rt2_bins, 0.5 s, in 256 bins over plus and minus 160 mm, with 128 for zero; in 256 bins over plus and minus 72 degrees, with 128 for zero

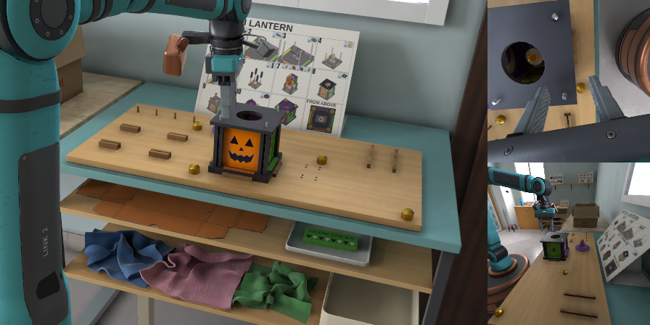R 651 -73 177, 2 -8 -100, -98 -19 0, 51. Camera -422 -456 607, 86 27 -44, 33 -94 7

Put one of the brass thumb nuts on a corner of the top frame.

0 113 166 65 116 125 150 163
